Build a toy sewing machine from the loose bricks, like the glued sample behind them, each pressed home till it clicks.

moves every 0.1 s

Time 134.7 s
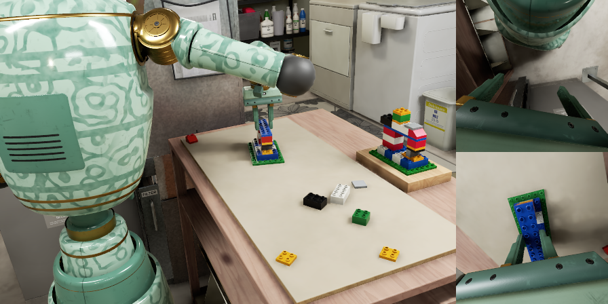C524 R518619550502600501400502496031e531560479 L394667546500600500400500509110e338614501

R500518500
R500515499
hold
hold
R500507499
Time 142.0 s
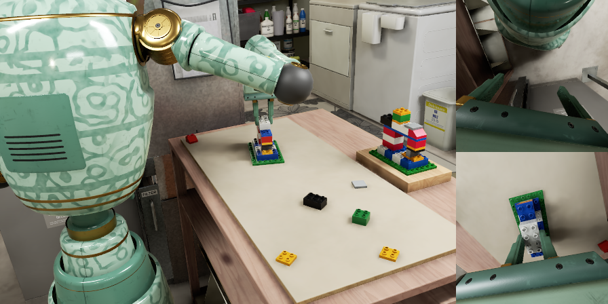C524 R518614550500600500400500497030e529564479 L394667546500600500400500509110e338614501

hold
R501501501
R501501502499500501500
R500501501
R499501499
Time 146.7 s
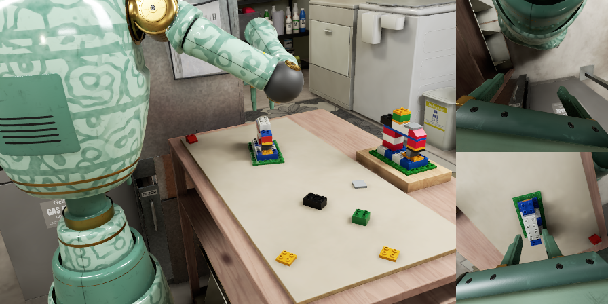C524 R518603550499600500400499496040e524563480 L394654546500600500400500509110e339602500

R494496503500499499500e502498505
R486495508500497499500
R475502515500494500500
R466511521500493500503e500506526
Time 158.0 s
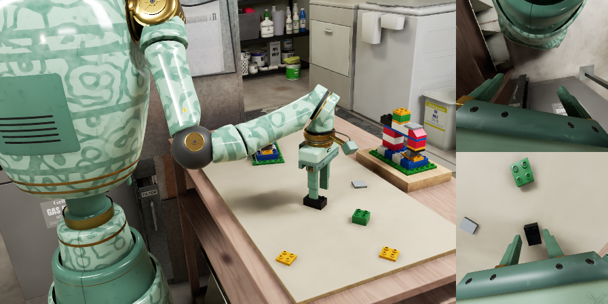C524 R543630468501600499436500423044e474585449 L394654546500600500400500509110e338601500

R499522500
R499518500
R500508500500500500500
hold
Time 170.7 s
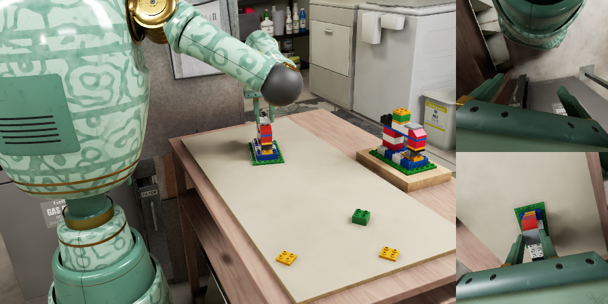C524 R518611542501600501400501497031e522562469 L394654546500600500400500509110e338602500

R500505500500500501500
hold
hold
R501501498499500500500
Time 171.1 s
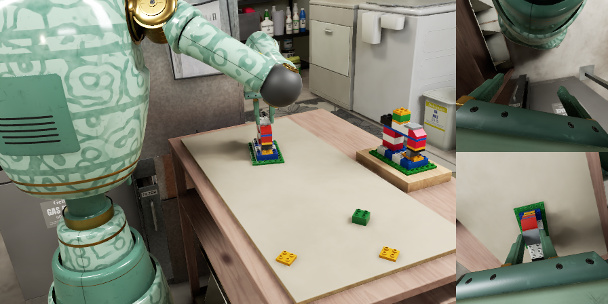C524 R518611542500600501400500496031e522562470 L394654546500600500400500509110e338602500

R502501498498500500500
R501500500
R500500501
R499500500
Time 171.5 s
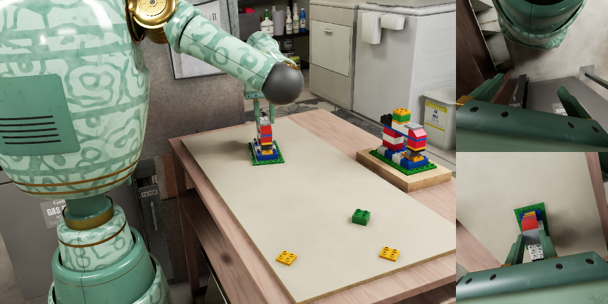C524 R518611542500600499400500496031e523561470 L394654546500600500400500509110e338602500

R500501498
R500504499
R500508500
R500510500
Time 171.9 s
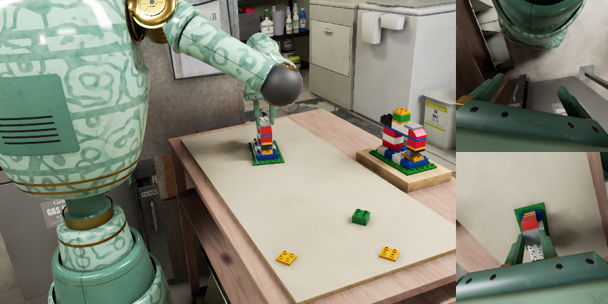C524 R518612542501600500400501496031e522562470 L394654546500600500400500509110e338602500

R500511500
R500512499
hold
hold
R500507499
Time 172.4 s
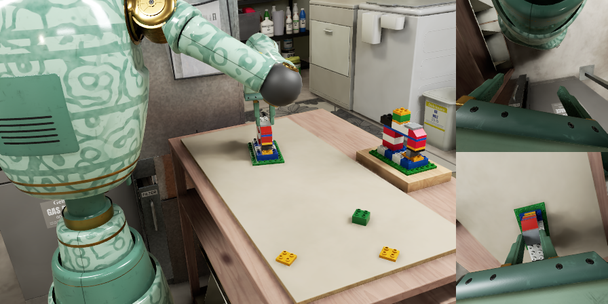C524 R518612542501600500400501496031e522562470 L394654546500600500400500509110e338602500

R500503499
R500501499
R500500499500500501510
hold
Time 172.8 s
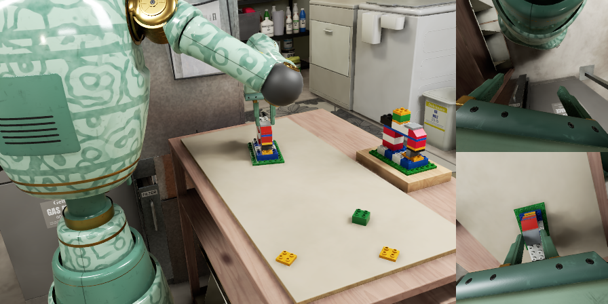C524 R518612542500600500400500496041e522562470 L394654546500600500400500509110e338602500

R500500500
hold
hold
hold
R500490498500502500500e502496499
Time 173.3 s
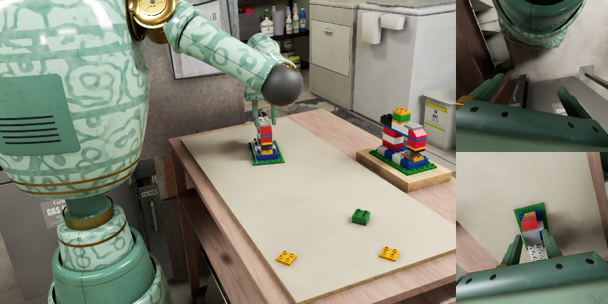C524 R518612542500600500400500496041e522562470 L394654546500600500400500509110e338602500

R502482493500503500500e503490495
R508482480499504500500e496493482
R514486466499506500500e485500470
R518495458500507500500
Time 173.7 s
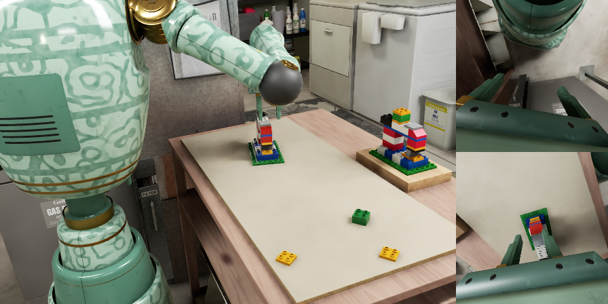C524 R522605533500600500400500503041e520560462 L394654546500600500400500509110e338602500

R520504454500507500503
R519509453500508499500
R518511453499508499500e463514472
R515511452499507500500
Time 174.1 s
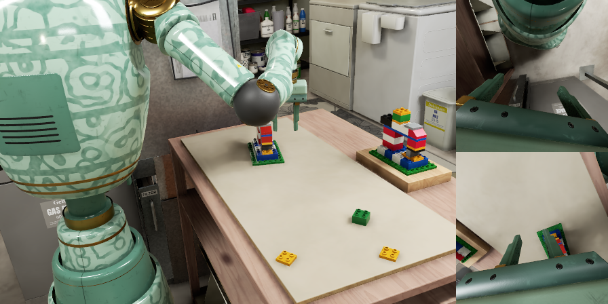C524 R531607513500600500401500515044e505565447 L394654546500600500400500509110e338602500

R511511451499507500500
R506511450499507499500e459511481
R502512449500507499500e457512485
R498512450500507500500e458510488
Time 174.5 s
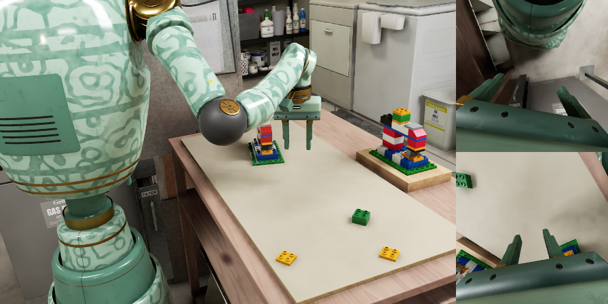C524 R535612491500600500403500525044e488569438 L394654546500600500400500509110e338602500

R495512450499507500500e459508491
R492512450499508500500e459506493
R489511451500508500500e461505495
R487511452500507500500e462505498
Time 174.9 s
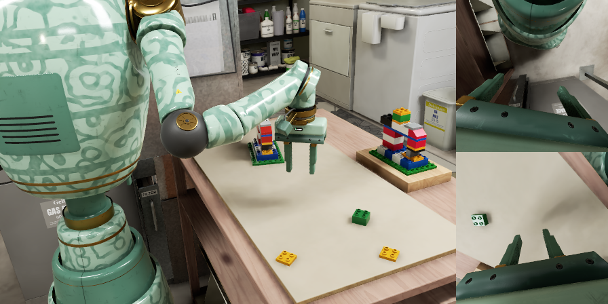C524 R532617469500600500407500536044e470572434 L394654546500600500400500509110e338602500

R486511453499507500500e464504500
R484511453499507500500e467503501
R483511453499507500500e470502502
R483511454500507499500e474500503
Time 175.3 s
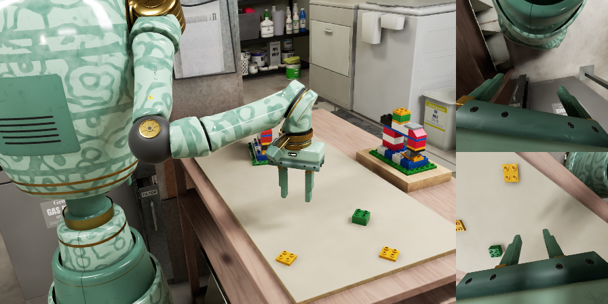C524 R526622448500600500411500546044e455574434 L394654546500600500400500509110e338602500

R483511454500507499500e477500503
R483511453499507500500e482500503
R484512456499507500500e487500503
R487512464500507500500e492501503
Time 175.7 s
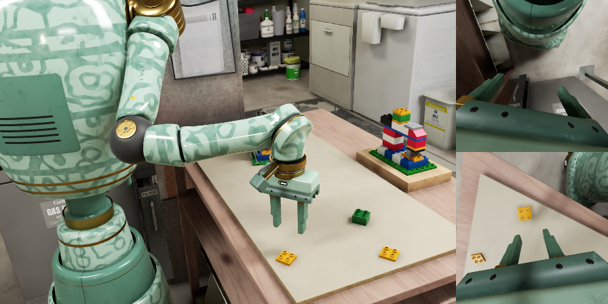C524 R519627427501600500417501555044e446573435 L394654546500600500400500509110e338601500

R491511474500507500500
R495507486499505500500
hold
hold
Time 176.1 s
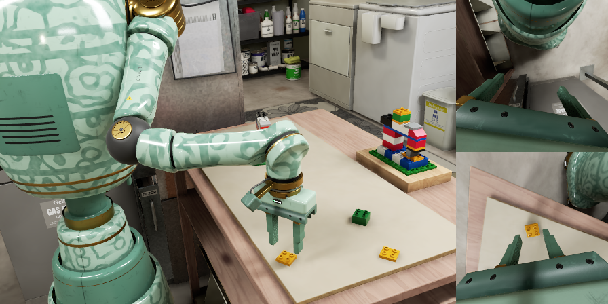C524 R516630420501600500421501561044e445574436 L394654546500600500400500509110e338602500

hold
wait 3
R501499500
hold
hold
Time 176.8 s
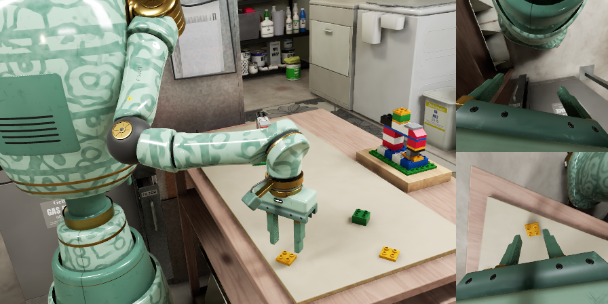C524 R516630420501600500421501561044e446574436 L394654546500600500400500509110e338602500

R500500500
hold
R500508501
R499521501
R500523501
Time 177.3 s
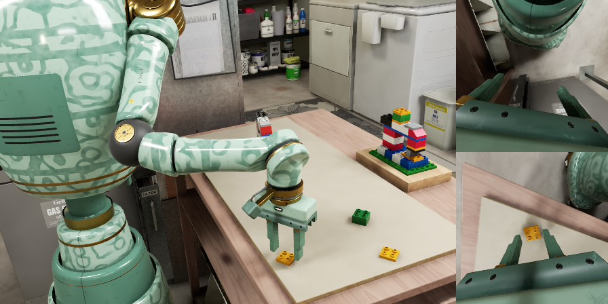C524 R516636420501600500421501561044e446576437 L394654546500600500400500509110e338602500

R500514501
hold
hold
R500500499
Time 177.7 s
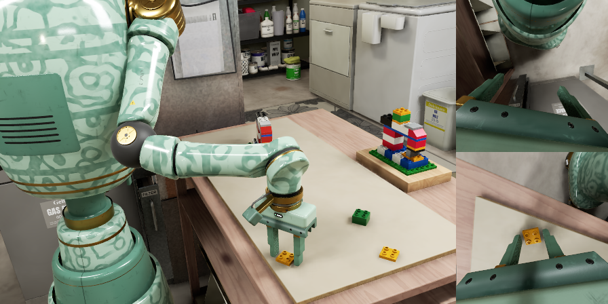C524 R516638420501600500421501561044e446577439 L394654546500600500400500509110e338602500

R500500499499500500479
hold
hold
hold
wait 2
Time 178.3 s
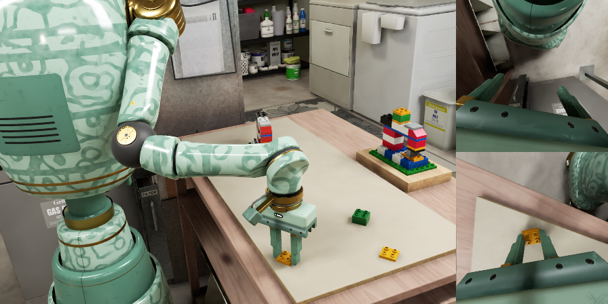C524 R516638420501600499421501561031e446577439 L394654546500600500400500509110e338602500

R501493506500499500500
R504486513500497500500e500499499
R508484525500495500500e504500499
R513484537501494500500e506501499
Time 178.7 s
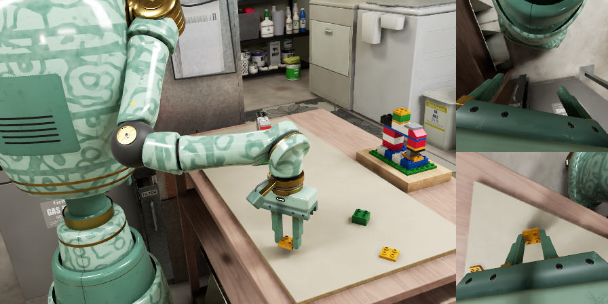C524 R519633428501600498418502557031e446577438 L394654546500600500400500509110e338602500

R515485546501493500500e511502500
R516486550500493500500e516503500
R516487551500493501500e521502499
R517487551501492501500e526502498
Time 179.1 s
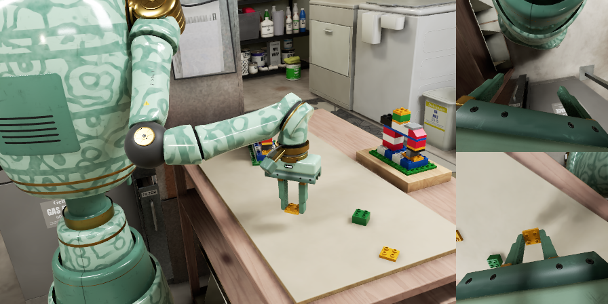C524 R525627451501600499412501547031e453578438 L394654546500600500400500509110e338602500

R517487551500492500500e529501499
R515487551500493500500e532500500
R513486552501493500500e535498501
R511487552501492500500e538497503
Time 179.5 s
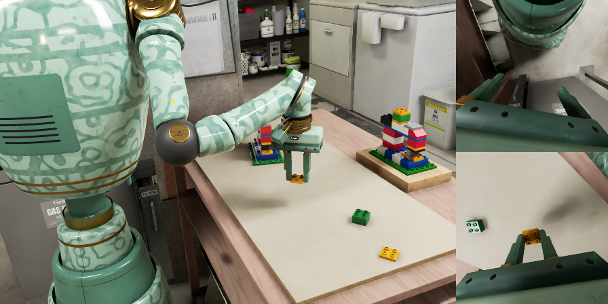C524 R531621474501600498407502537031e467578439 L394654546500600500400500509110e338602500

R508486552500492500500e540495504
R505486553500493500500e543493507
R503486553501493500500e544492510
R500486553501493501500e545491514
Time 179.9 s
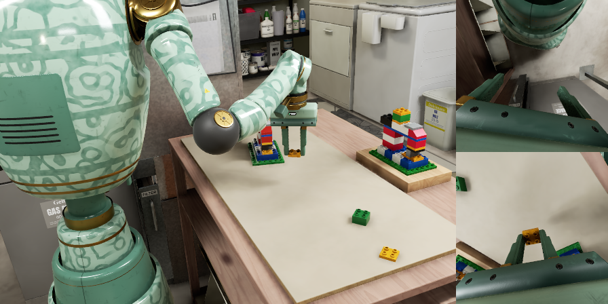C524 R533615498501600498403502526031e486575442 L394654546500600500400500509110e338602500

R496486553501493501500e545490519
R494487553501492500500e544488523
R490487552500492500500e543487527
R487486553500493500500e543486532
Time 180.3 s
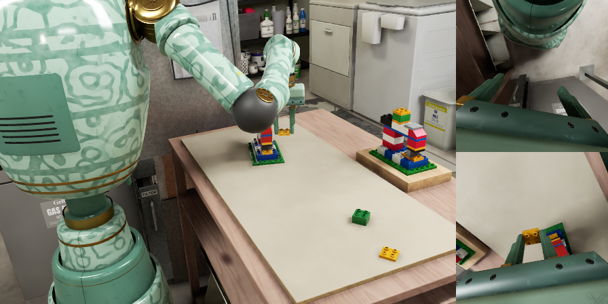C524 R529609521501600497401502514031e506569453 L394654546500600500400500509110e338601500

R486487552501493501500e540485536
R484487552501493501500e537484541
R484490552501493501500e533484546
R485495551501493501500e526486547
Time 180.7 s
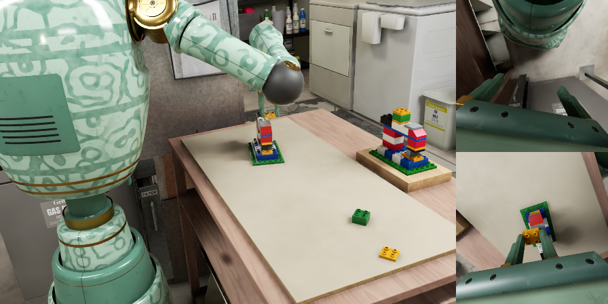C524 R521605544501600497400501503031e523561471 L394654546500600500400500509110e338602500

R488504540501493500500e513497537
R493513526502494500500e501508523
R496514514e496512510
R499510505e495510503
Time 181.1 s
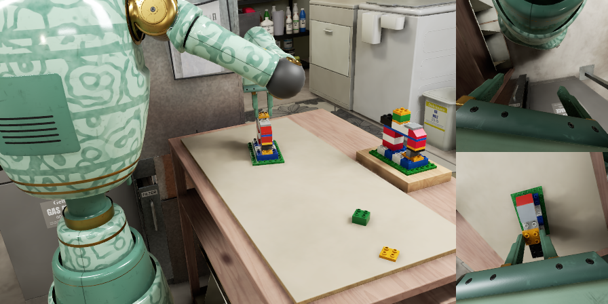C524 R518610554501600498400501497031e526562483 L394654546500600500400500509110e338602500

R500506501
hold
hold
R499501501500499501500
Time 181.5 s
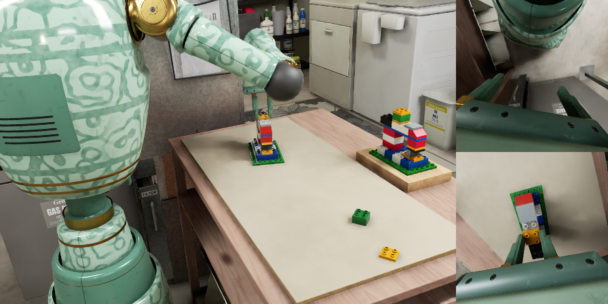C524 R518611554501600499400501497031e525563483 L394654546500600500400500509110e338602500

R498501502500498501500
R499501500
R500500498
R501500500
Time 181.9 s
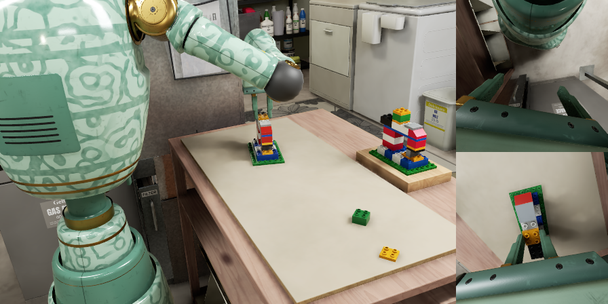C524 R518611554500600499400500495031e525564483 L394654546500600500400500509110e338602500

R501501502
R500504501
R500508500
R500511500
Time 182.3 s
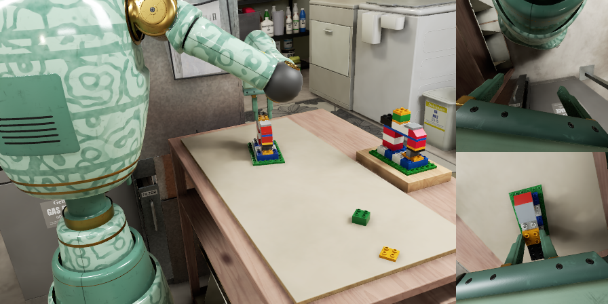C524 R518612554500600499400500495031e524564483 L394654546500600500400500509110e338602500

R500511500
R500512500
hold
hold
R500507500
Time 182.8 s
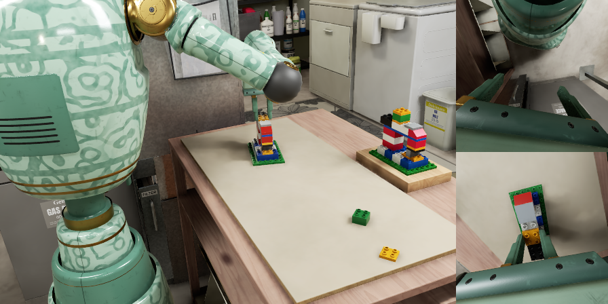C524 R518612554501600499400501495031e524564483 L394654546500600500400500509110e338602500

R500503500
R500502500
R500501500500500500510e498503501
Re498503501
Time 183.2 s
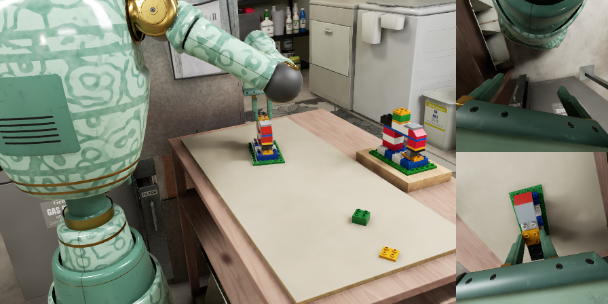C524 R518612554501600499400501495041e524564483 L394654546500600500400500509110e338602500

hold
hold
hold
R500499500
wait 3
R500490499500501500500
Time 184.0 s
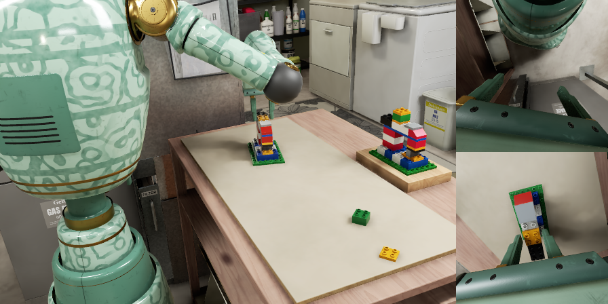C524 R518612554501600499400501495041e524565483 L394654546500600500400500509110e338602500

R501481496500503500500
R506480484500505500500e503487486
R511485471500506500500e495496472
R515497461500507500500e484507463
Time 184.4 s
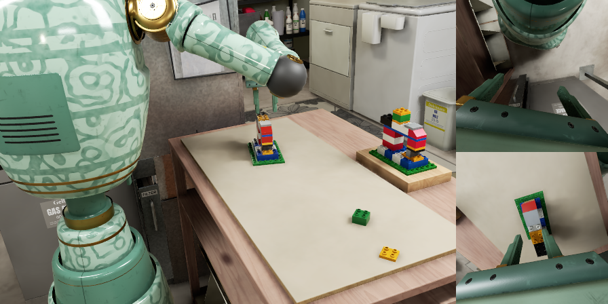C524 R521604547501600499400501502041e525560476 L394654546500600500400500509110e338602500

R518508455500507500503e474516459
R519511453499507500500e469518460
R519512452499507500500
R518513452499507499500
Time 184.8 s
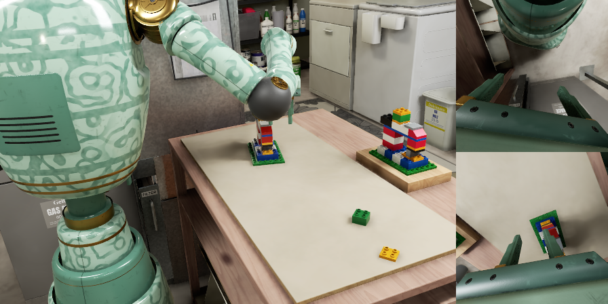C524 R529608527500600500401500513044e513567459 L394654546500600500400500509110e338601500

R518513453499508499500e466514474
R519512453500508500500e466514479
R519513453500507500500e468512483
R519513453499507499500e471511488
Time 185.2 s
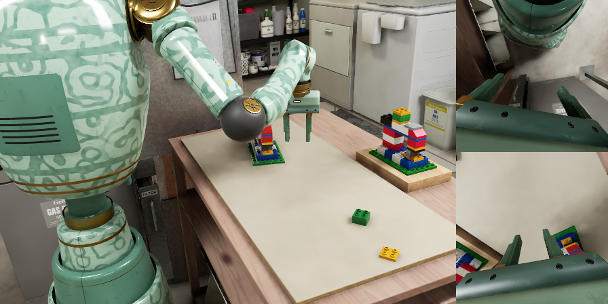C524 R538613507500600500403500524044e498573449 L394654546500600500400500509110e338602500

R518513452499507499500e474510492
R518513453499507500500e478509494
R518513453500507500500e483508497
R519512453500507499500e486507499
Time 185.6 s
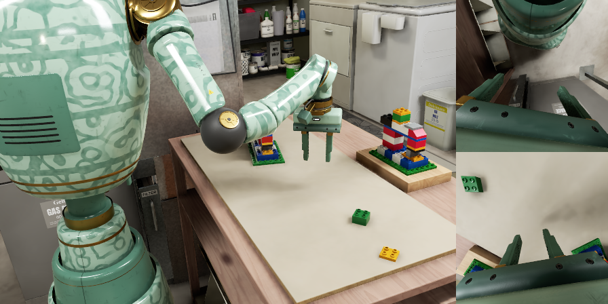C524 R547619486500600500406500534044e489577445 L394654546500600500400500509110e338602500

R519512453499507499500e491505501
R518513453499507500500e495504502
R518513453500508500500
R518513454500508499500
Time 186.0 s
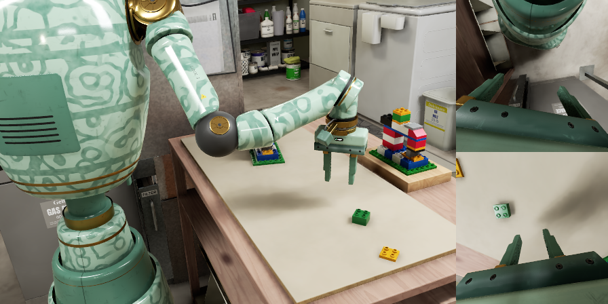C524 R556624466500600500411500545044e487578446 L394654546500600500400500509110e338602500

R517513455499507499500
R514514463499507499500
R510514474499506499500
R505509487499504500500
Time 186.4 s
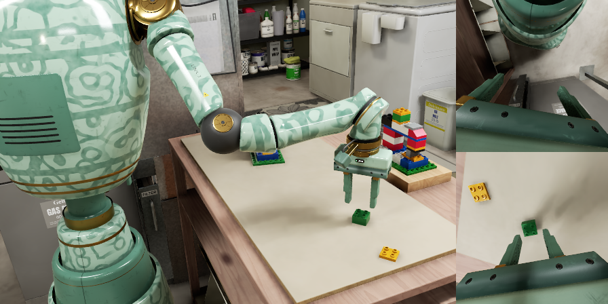C524 R563629450501600499416501554044e490576446 L394654546500600500400500509110e338602500

hold
hold
hold
R499513500
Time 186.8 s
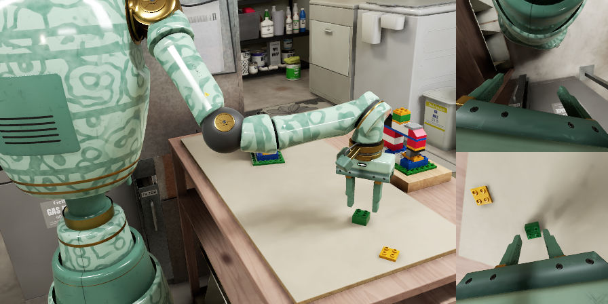C524 R563630449501600499416502555044e490576446 L394654546500600500400500509110e338602500

R498523501500500501500e500509510
R499518501
R500508500
hold
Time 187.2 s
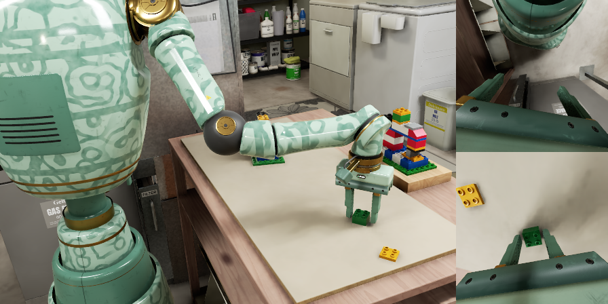C524 R563637449500600499416501555044e491579449 L394654546500600500400500509110e338602500

R499500500
R500500500500500500479
R500500500
hold
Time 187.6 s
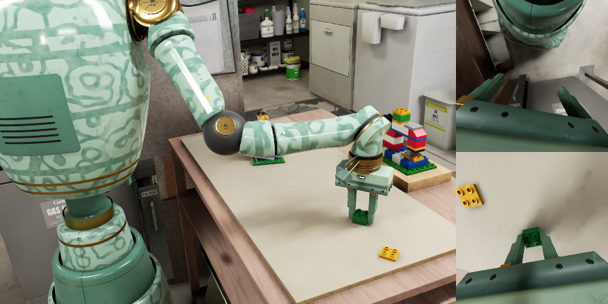C524 R563637449500600499416501555031e491579449 L394654546500600500400500509110e338602500

hold
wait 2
R498492505500499500490
R495485512500498500500
R489482524500495500500
